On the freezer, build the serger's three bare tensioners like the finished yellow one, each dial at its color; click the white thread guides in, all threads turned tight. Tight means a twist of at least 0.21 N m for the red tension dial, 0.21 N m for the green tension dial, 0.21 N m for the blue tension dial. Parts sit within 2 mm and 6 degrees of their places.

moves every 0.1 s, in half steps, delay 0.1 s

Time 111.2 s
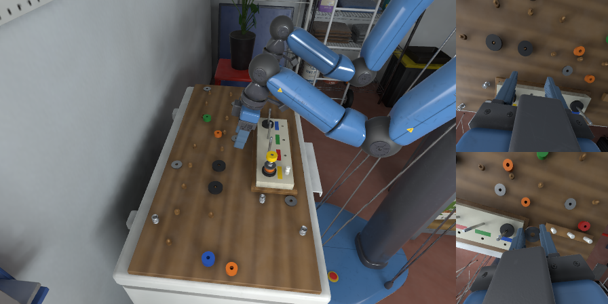C543 R532631463478597492466499594032e618606464 L510634402479598502510500600058e592601371

R529502428498510500500 L442532412
R518506453 L447536421
R508506477500502500500 L456540436500498504500
R503504492 L472536459
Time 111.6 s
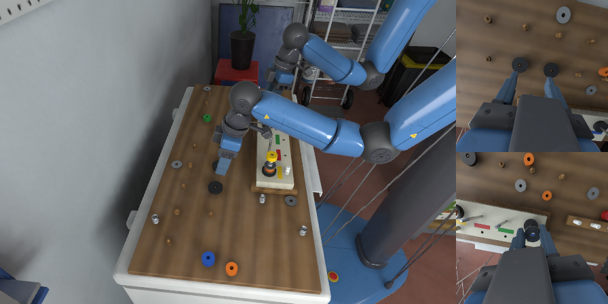C543 R538630447477597494473500596032e623607462 L496643381477597502510500600058e586599364

R500502498 L486526479
L495514491
hold
hold
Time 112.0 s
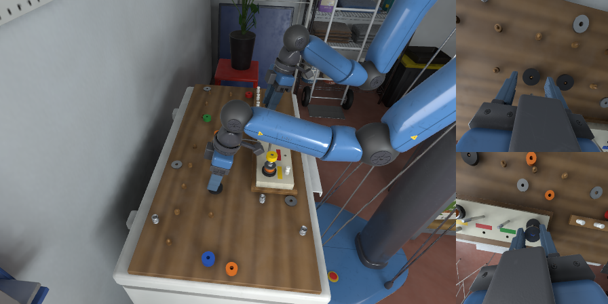C543 R538631446477597494473500596032e623607461 L493648376476597502509500600058e585599363

hold
hold
R502502500
R504502502
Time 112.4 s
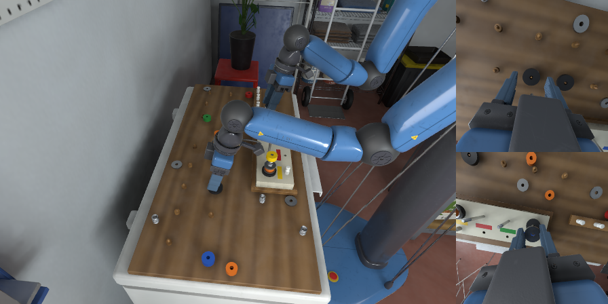C543 R538631446477597494473500596032e623607461 L493648377476597502509500600058e586599363

R504504502
R502504500
R500508500
R500510500
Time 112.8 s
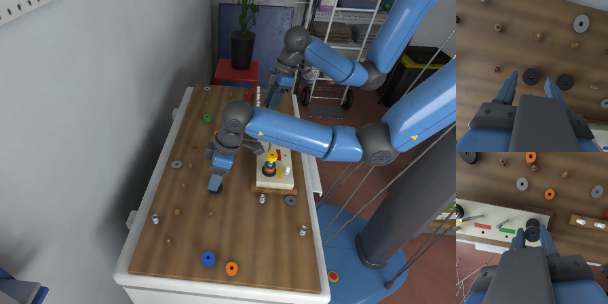C543 R538632447477597494473500596032e624608462 L493648377476597502509500600058e586599363

R500510500
R500510500
hold
hold
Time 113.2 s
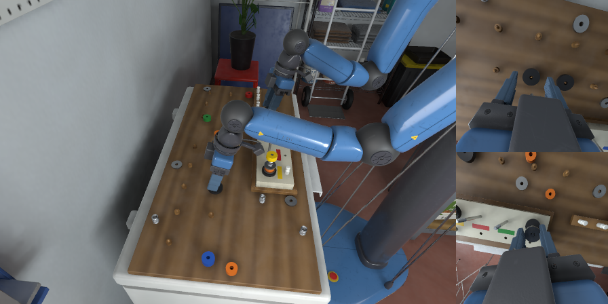C543 R538634447477597494473500596032e625608462 L493648377476597502509500600058e586599363

hold
R500526500 L500506500
R500554500 L500516500
R500560500 L500526500
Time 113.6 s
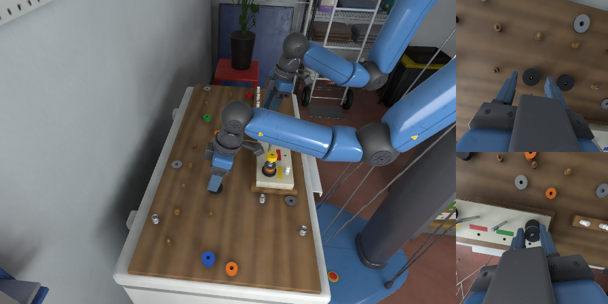C543 R538638447477597494473500596032e626608462 L493649377476597502509500600058e586599363

R500556500 L500530500
R500536500 L500528500
R500514500 L500522500
L500514500
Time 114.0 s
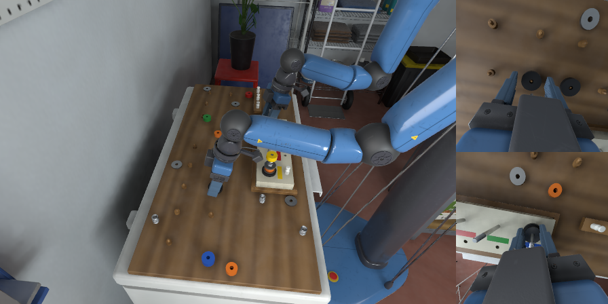C543 R538648447477597494473500596032e629608462 L493655377476597502509500600058e586599363

L500506500
L500502500
hold
R500500500500500500514 L502500500500500500479
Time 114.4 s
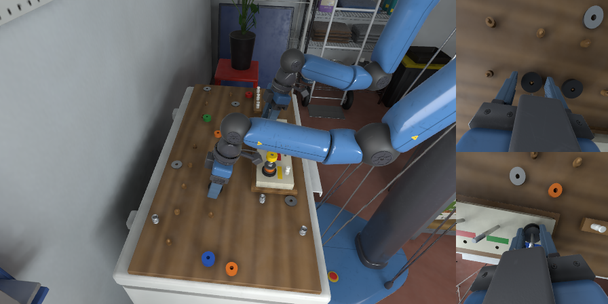C543 R538648447477597494473500596032e629608462 L493657377476597502509500600058e586599363

hold
hold
hold
hold
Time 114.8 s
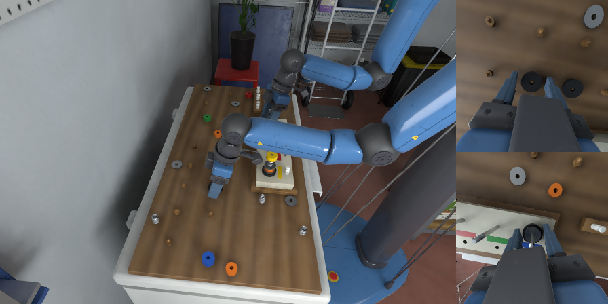C543 R538649447477597494473500596046e629608462 L493657377476597502509500600056e586599363

hold
hold
hold
L500498500500500500493
L500498500500500500504
hold
L500500500
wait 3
R500490500 L500484500
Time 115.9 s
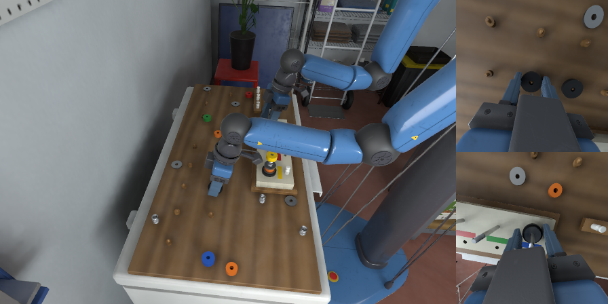C543 R538649447477597494473500596046e629608462 L493657377476597502509500600043e586599363

R496482500500502500500 L500468500
R482482498500504500500 L502456500
R464488495500506500500 L508450505
R438496492500508500500 L523448516
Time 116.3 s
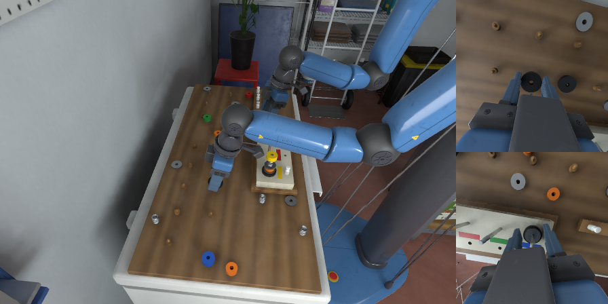C543 R536645446477597494475500597046e627608462 L493649377476597502509500600043e586599363

R419502490500512500495 L541448530
R409506490500514500500 L562454548
R407508489500514500500 L577460559
R407510489500514500500 L586464564
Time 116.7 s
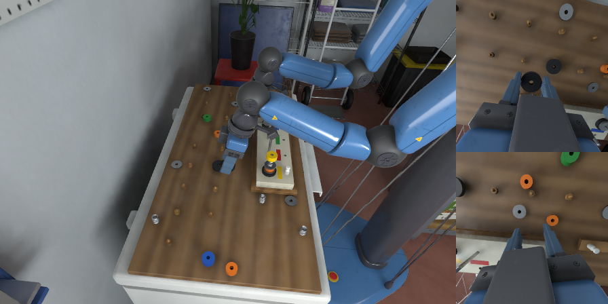C543 R518647444477597497484500599046e611605459 L504638385476597502509500600043e592601364

R409510488500514502500 L588468564
R417510488500514502500 L588472564
R430510492500512500500 L584476564
R454508496 L577484557
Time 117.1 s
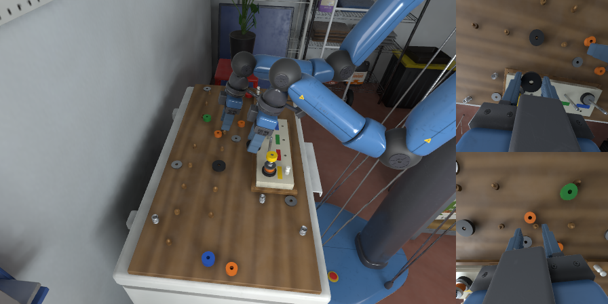C543 R499649442477597499495500600041e593597456 L523631399475597502509500600043e603605366

R476506498500504502500 L566492548
L543500534
L522504518
L509504507
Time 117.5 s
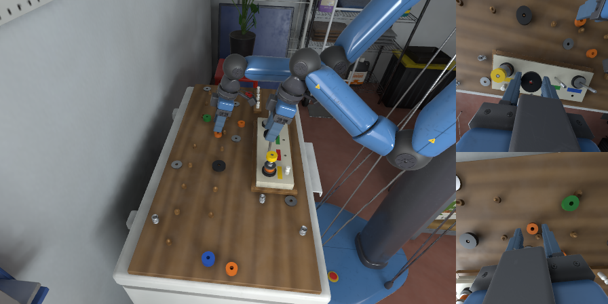C543 R494650441477597500497500600041e586593455 L535630408476597502509500600043e609606367

hold
hold
hold
L500500500
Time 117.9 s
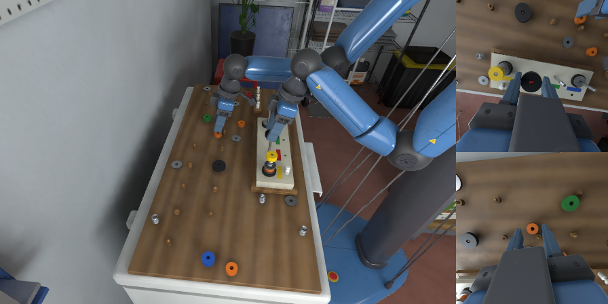C543 R494650441476597500497500600041e586593455 L535631408476597502509500600043e610606367

L500502500
L500506500
L500510500
L500510500
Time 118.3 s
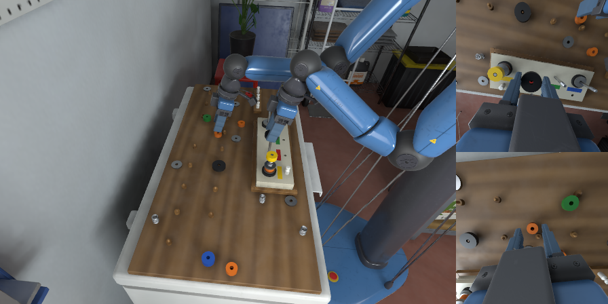C543 R494650441476597500497500600041e586593455 L535632408476597502509500600043e610606366

L500510498
L502510498
hold
hold
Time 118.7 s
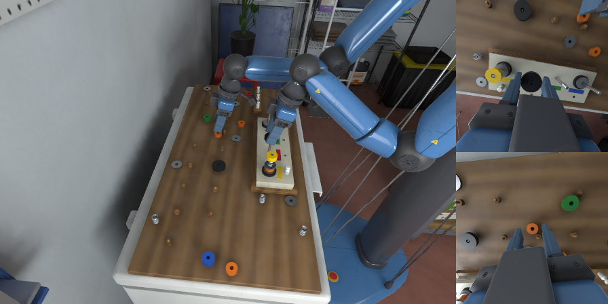C543 R494650441476597500497500600041e586593455 L535634408476597502509500600043e611607366

L500500500
hold
L500502500
R500506500 L500518500
R500516500 L500536500
R500524500 L500548500
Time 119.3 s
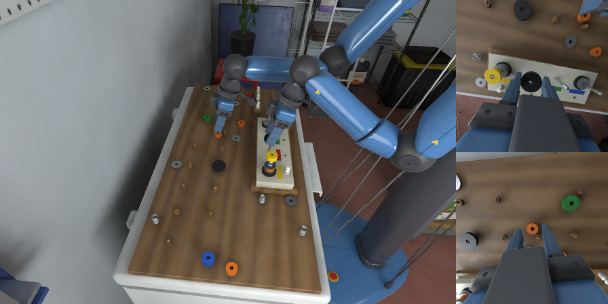C543 R494651441476597500497500600041e586593455 L535636408476597502509500600043e612607365

R500530498 L500558500
R498528500 L500560498
R498522500 L500542500
R500514500 L500524500
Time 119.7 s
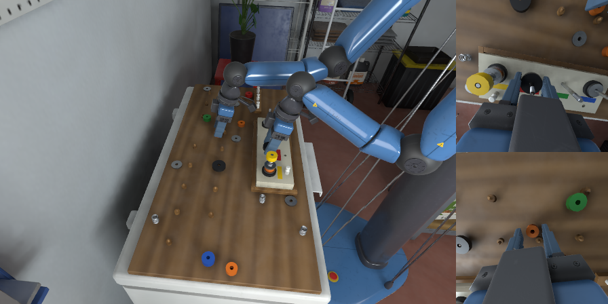C543 R494657441476597500497500600041e586593455 L535647408476597502509500600043e614607364

R502506500 L502510498
hold
R500500500 L500500500
hold
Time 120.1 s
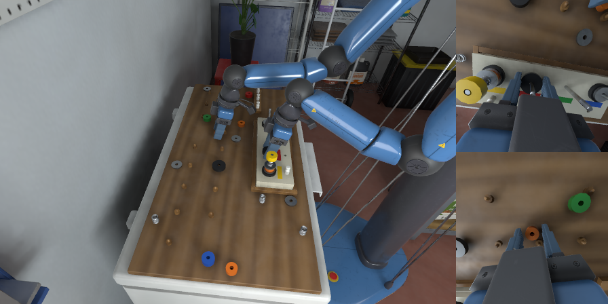C543 R494659441476597500497500600041e586593455 L535650408476597502509500600043e615607363

R500500498500500500481 L500500500500502500512
hold
hold
hold
